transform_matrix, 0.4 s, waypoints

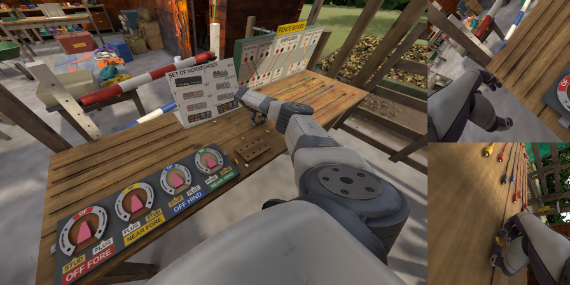R 500 -629 858, -41 6 -91, -18 -98 2, 5, tips 17 32 106, 18 60 107, 7 44 67, -10 40 60, -21 40 54. L 530 400 1046, 0 0 -100, -94 34 0, 67, tips 15 -6 124, 24 -87 126, 6 -88 125, -10 -41 66, -22 -39 60. Base. Camera 115 -43 1423, 55 -37 -75, -55 -83 0
right matrix: 0.893 -0.181 -0.411 0.500 -0.171 -0.983 0.060 -0.629 -0.416 0.017 -0.909 0.858; gripper: 0.005; thumb: 0.017 0.032 0.106; index: 0.018 0.060 0.107; middle: 0.007 0.044 0.067; ring: -0.010 0.040 0.060; little: -0.021 0.040 0.054
left matrix: -0.344 -0.939 0.003 0.530 -0.939 0.344 -0.001 0.400 -0.001 -0.003 -1.000 1.046; gripper: 0.067; thumb: 0.015 -0.006 0.124; index: 0.024 -0.087 0.126; middle: 0.006 -0.088 0.125; ring: -0.010 -0.041 0.066; little: -0.022 -0.039 0.060
base: 0.000 0.000 0.000

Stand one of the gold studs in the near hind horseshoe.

right matrix: 0.893 -0.181 -0.413 0.500 -0.171 -0.983 0.061 -0.630 -0.417 0.016 -0.909 0.869; gripper: 0.002; thumb: 0.017 0.033 0.105; index: 0.018 0.056 0.106; middle: 0.007 0.044 0.065; ring: -0.010 0.041 0.058; little: -0.021 0.041 0.052
left matrix: -0.330 -0.944 -0.003 0.530 -0.944 0.330 0.002 0.400 -0.001 0.003 -1.000 1.046; thumb: 0.015 -0.005 0.124; index: 0.024 -0.087 0.125; little: -0.021 -0.039 0.059
base: 0.000 0.001 0.000
